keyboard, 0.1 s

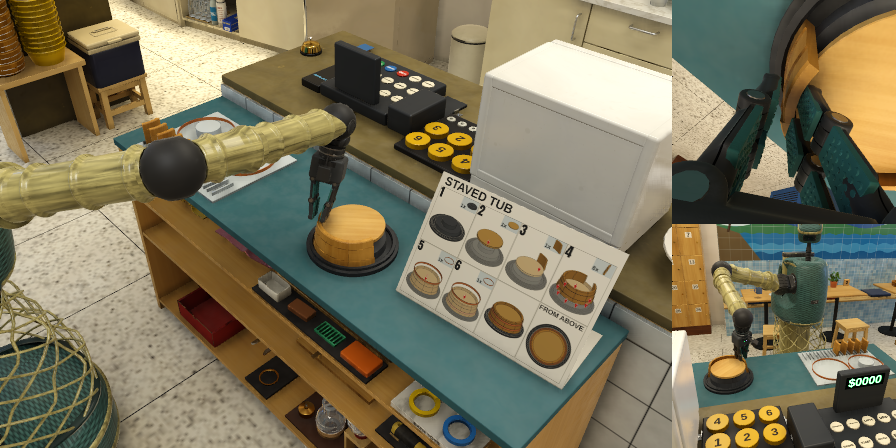R -43 952 1246, -20 94 -26, 95 12 -27, 17. Camera 1052, 0 62 78, 100 0 0

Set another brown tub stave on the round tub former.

> r12 w1 q1
